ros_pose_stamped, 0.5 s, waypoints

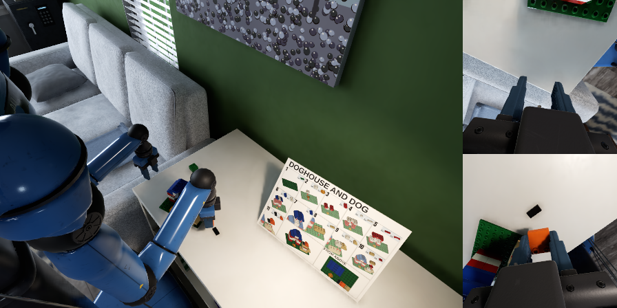R 398 -100 105, 0 -1 -100, -56 -83 1, 30. L 359 261 73, 0 1 -100, -95 -32 0, 41. Base. Camera 126 -548 978, 45 53 -72, 76 -65 0
right_pose: {position: {x: 0.3980, y: -0.0998, z: 0.1046}, orientation: {x: 0.957, y: -0.290, z: 0.004, w: 0.005}}
right_gripper: {position: 0.0305}
left_pose: {position: {x: 0.3595, y: 0.2606, z: 0.0725}, orientation: {x: -0.813, y: 0.583, z: 0.003, w: 0.002}}
left_gripper: {position: 0.0407}
base: {forward: 0.0000, left: 0.0000, turn_left: 0.000}

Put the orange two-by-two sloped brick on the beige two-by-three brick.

right_pose: {position: {x: 0.3733, y: -0.0041, z: 0.1070}, orientation: {x: 0.829, y: -0.559, z: -0.002, w: 0.001}}
right_gripper: {position: 0.0001}
left_pose: {position: {x: 0.3594, y: 0.2606, z: 0.0727}, orientation: {x: -0.813, y: 0.583, z: 0.003, w: 0.001}}
base: {forward: 0.0001, left: 0.0001, turn_left: 0.000}
